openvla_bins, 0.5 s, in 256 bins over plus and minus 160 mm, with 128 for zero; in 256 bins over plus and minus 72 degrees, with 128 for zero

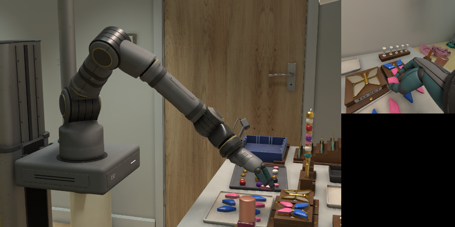R 244 178 1208, 55 77 32, 30 17 -94, 10, tips 13 23 104, 13 54 106, 5 37 57. Base. Camera 466, 0 -98 -18

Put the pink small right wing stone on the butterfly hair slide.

157 137 142 128 119 126 0 128 129 128 128 127 128 128 128 128 128 128 128
